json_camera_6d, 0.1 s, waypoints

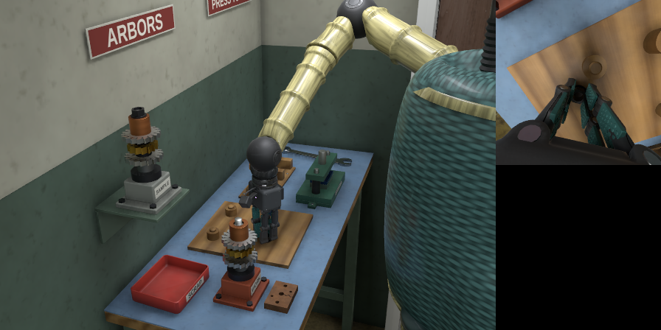R 47 180 1353, 3 90 43, -48 -37 79, 21. Camera 774, -3 -91 -42
{"arm": {"position": [0.047, 0.180, 1.353], "rotation": [-0.875, 0.232, -0.425, -0.484, -0.368, 0.794], "gripper": 0.021}}

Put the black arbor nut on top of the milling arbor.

{"arm": {"position": [0.042, 0.153, 1.330], "rotation": [-0.818, 0.267, -0.510, -0.575, -0.342, 0.744], "gripper": 0.017}}
